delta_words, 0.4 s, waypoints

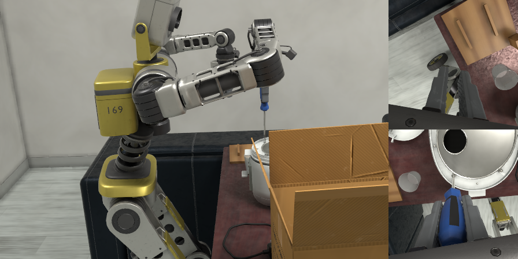R 183 493 1667, 0 100 3, 2 3 -100, 24. L 83 574 2013, -1 100 0, 72 0 -70, 15. Base. Camera 817, -2 33 94, 100 7 0

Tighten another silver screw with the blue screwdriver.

R left 4 down 5 away 1 cw 51 close 24 L right 0
